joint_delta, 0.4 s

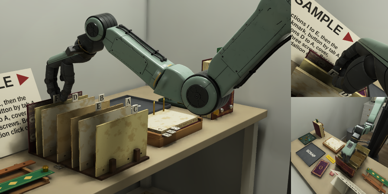R joints -48 32 87 -5 -75 6, 564 534 170, 11 9 -99, 75 65 14, 9, tips 19 42 148, 31 71 150, 8 71 150, -14 49 79. Torso joints 653. Base. Camera -849 543 535, 95 -18 -26, -18 -98 1

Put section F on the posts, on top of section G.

R500488485499528503499t500501500r500500500 B500500500
